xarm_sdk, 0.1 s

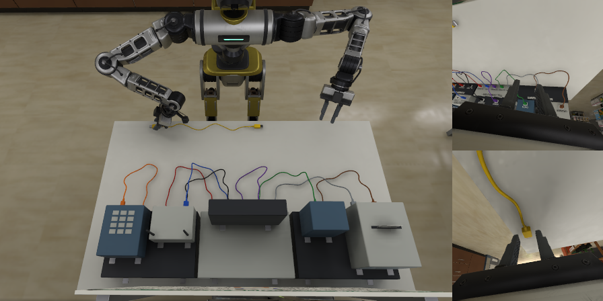R 290 -349 829, 1 -58 -82, 100 1 0, 33. L 358 367 978, 56 -20 -80, 34 94 1, 33. Base. Camera 934 -17 1864, -44 -1 -90, -1 100 -1
right.set_servo_cartesian([290.4, -348.7, 828.6, 179.9, 35.1, 90.7])
right.set_gripper_position(254)
left.set_servo_cartesian([358.1, 366.9, 977.6, 179.2, 36.4, 159.4])
left.set_gripper_position(254)
base.move(0.0, 0.0, 0.0)

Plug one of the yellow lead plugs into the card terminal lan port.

right.set_servo_cartesian([290.4, -350.9, 816.7, 179.8, 35.1, 90.8])
left.set_servo_cartesian([358.1, 367.1, 977.5, 179.2, 36.5, 159.4])
base.move(0.1, 0.0, 0.0)
